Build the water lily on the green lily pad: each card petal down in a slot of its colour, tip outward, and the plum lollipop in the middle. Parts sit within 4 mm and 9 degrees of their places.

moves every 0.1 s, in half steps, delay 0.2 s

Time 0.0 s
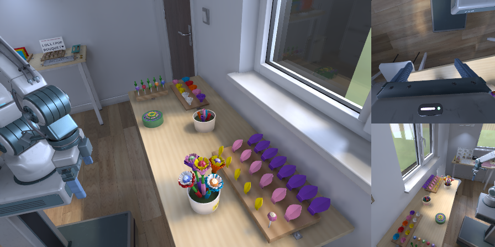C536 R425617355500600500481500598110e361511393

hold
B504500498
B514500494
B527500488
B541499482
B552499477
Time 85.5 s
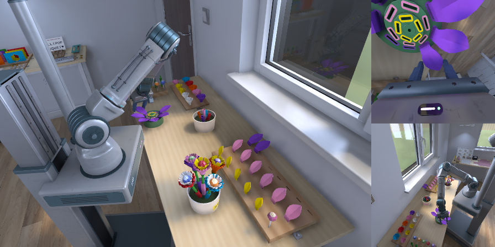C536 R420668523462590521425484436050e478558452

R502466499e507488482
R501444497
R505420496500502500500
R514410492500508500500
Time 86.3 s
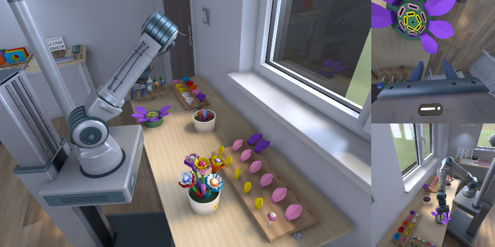C536 R423650521463590523423484439050e477547439

R623498427500558500500
R626500423500560500500
R626500423499560498500
R626500423499560498500
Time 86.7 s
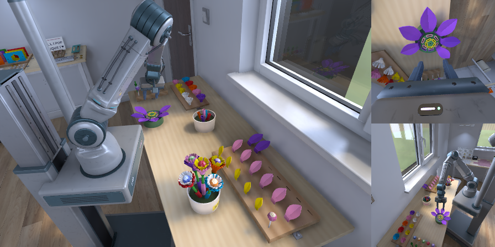C536 R447644507475590535405484472050e475536418

R626500423499560498500
R628502423499560498500
R628500423499560498500
R627500421497558499500
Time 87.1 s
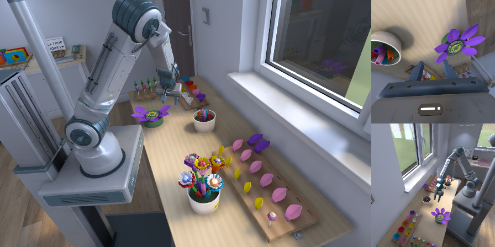C536 R473644491492590543402485515050e469529404

R629500420498558501500
R629500420500560500500
R628500418499560498500
R625500417497560499500
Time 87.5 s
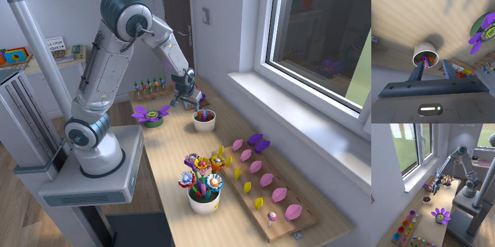C536 R496644477508591542414485550050e465527397

R625500417497560499500e507506512
R626502419497560499500e516512517
R631514419497560499500
R636528421497558499500
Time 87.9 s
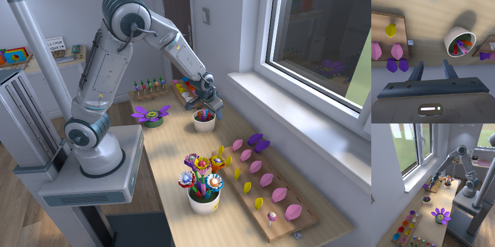C536 R526644458526591533448485584050e466527397

R636552428497554499500
R630570439499548498500
R606576458499536498500
R577570477499524498500
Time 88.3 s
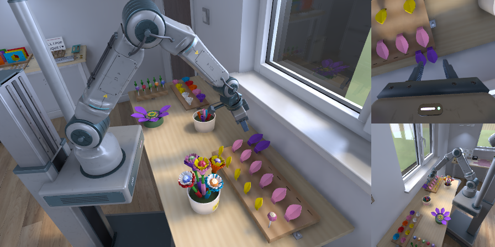C536 R554650442537591518486486598050e476534403

R545554493497512499500
R525538502
R511522504500500500500
R503512503
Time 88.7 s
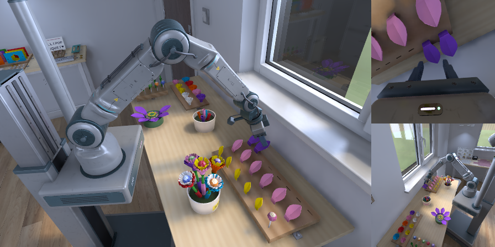C536 R570662435540591511505486599050e488548409

hold
hold
hold
hold
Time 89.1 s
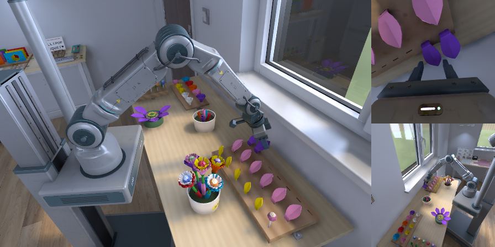C536 R573667436540591510506486599050e490551409

R500502500
R501506502
R503514501
R507520501
R509522500
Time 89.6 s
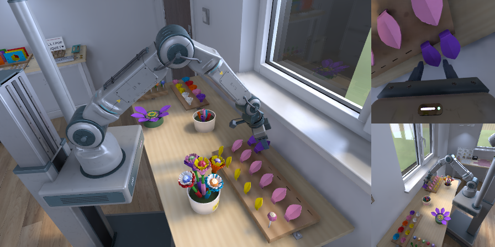C536 R573667436540591510505486599050e491551410

R508520503
R505512502
R503506501
hold
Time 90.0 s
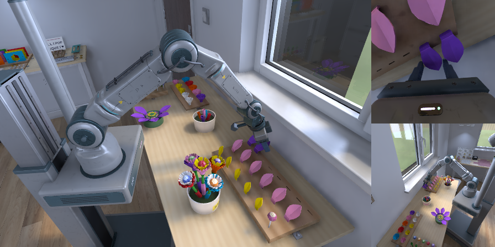C536 R574672436540591510505486599050e493555410

hold
R500500500
hold
R500500500500500500494
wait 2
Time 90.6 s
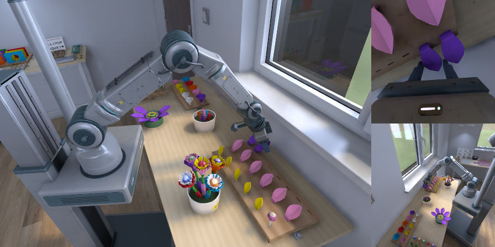C536 R575672436540591510506486599050e493555411

hold
R500498500
R500494500
R500484500
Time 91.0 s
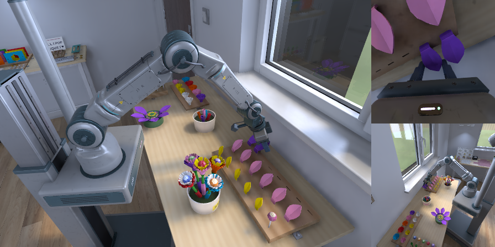C536 R575672436540591510505486599045e493555411

R497474499
R490458498
R480444498500498500500
R453430507500494500500
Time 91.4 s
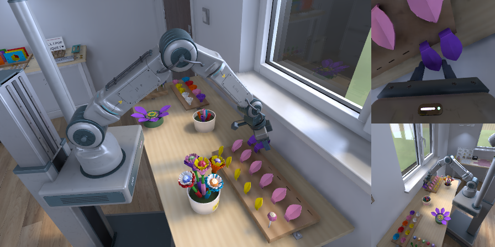C536 R574669436540591510505486599044e492553410

R445438513500490500500
R465466511
hold
hold
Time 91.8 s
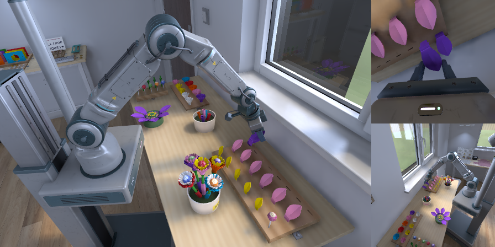C536 R568658437540591511503486599044e484542408

hold
R498498501
R498496501
R489488509500496500500
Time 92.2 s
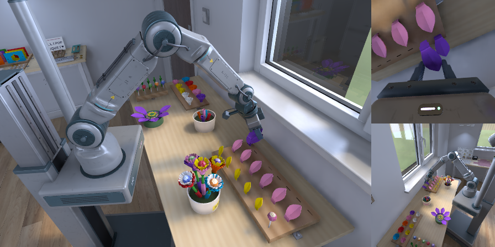C536 R566656438540591512501486599044e483542408

R472480521500490500500
R444474542500482500500
R420470561500474500500
R399472579500466500500
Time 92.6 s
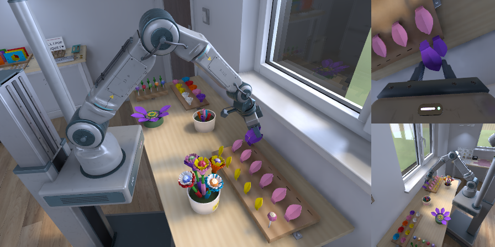C536 R563654440539591513498486599044e481539408

R389478585500462500500
R383488588501462502500
R383496588501462502500
R383500588501462502500
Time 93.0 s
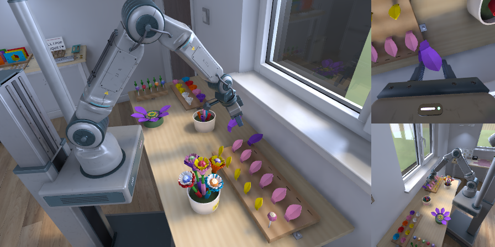C536 R547649452536591520479487597044e471531410

R384500590501462502500
R383500588500462500500
R383500588500462500500
R383500588499462503500
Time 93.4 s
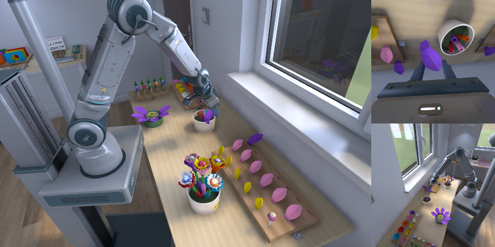C536 R519648473528591531451486586044e463527414

R383500588499462503500
R383500586501462502500
R381500587500460500500
R383500586500460500500
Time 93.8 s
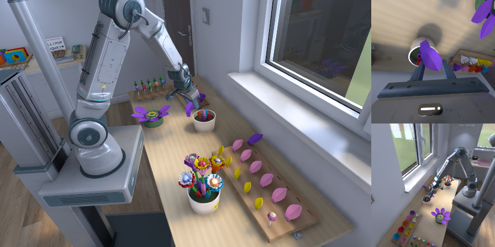C536 R498648489520591536432487572044e457525422

R383500586501462502500
R382502584501462502500
R384502583500462500500
R384510585500462500500
